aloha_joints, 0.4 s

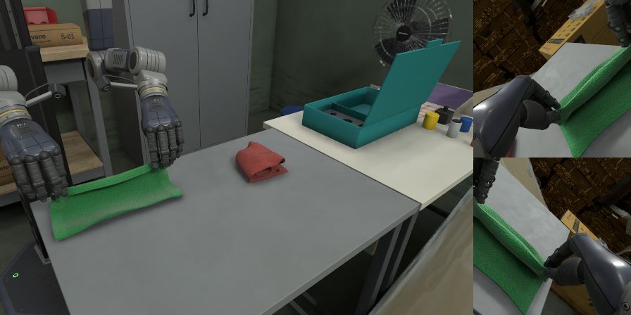R joints -10 -2 -11 101 -17 -51 20, 484 -85 887, 24 2 -97, 97 9 25, 0, tips 15 40 125, 22 52 126, 7 52 126, -12 47 122, -28 49 109. L joints -4 4 0 96 19 -51 -23, 514 112 888, 23 -10 -97, -89 37 -25, 0, tips 15 -38 125, 22 -53 127, 3 -51 127, -12 -47 122, -27 -49 109. Torso joints 669. Base. Camera 1084 -205 1262, -62 61 -49, 68 73 3
[-0.070, 0.065, -0.005, 1.675, 0.324, -0.892, -0.409, 0.00, 0.015, -0.038, 0.125, 0.022, -0.053, 0.127, 0.003, -0.051, 0.127, -0.012, -0.047, 0.122, -0.027, -0.049, 0.109, -0.176, -0.031, -0.191, 1.767, -0.289, -0.882, 0.354, 0.00, 0.015, 0.040, 0.125, 0.022, 0.052, 0.126, 0.007, 0.052, 0.126, -0.012, 0.047, 0.122, -0.028, 0.049, 0.109, 0.669, 0.000, 0.000, 0.000]

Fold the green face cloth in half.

[-0.068, -0.021, -0.005, 1.626, 0.362, -0.757, -0.466, 0.00, 0.021, -0.083, 0.099, 0.017, -0.024, 0.111, 0.006, -0.035, 0.119, -0.012, -0.047, 0.122, -0.028, -0.050, 0.109, -0.187, -0.113, -0.211, 1.701, -0.398, -0.751, 0.481, 0.00, 0.021, 0.084, 0.099, 0.018, 0.025, 0.112, 0.005, 0.039, 0.119, -0.012, 0.047, 0.122, -0.027, 0.050, 0.109, 0.669, 0.000, 0.000, 0.000]
